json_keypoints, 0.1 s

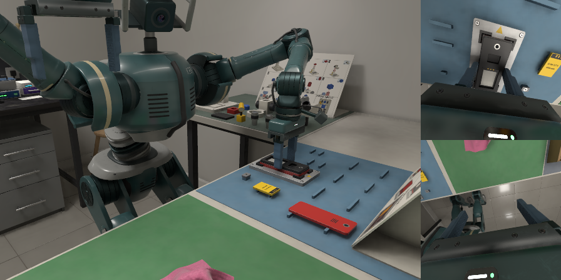R 310 -356 1140, 0 0 -100, 0 -100 0, 110. L 408 139 855, 1 0 -100, -3 -100 0, 55. Base. Camera 796 -591 1195, -63 70 -33, 74 67 0
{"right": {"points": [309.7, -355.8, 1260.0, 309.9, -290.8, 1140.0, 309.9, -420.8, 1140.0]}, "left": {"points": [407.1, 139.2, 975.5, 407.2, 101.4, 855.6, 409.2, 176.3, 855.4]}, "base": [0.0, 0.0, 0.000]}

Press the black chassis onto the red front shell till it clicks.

{"right": {"points": [311.4, -355.7, 1259.6, 311.4, -290.7, 1139.6, 311.4, -420.7, 1139.6]}, "left": {"points": [408.0, 140.2, 960.7, 407.6, 107.1, 840.9, 409.4, 172.5, 840.6]}, "base": [-0.1, -0.1, 0.000]}
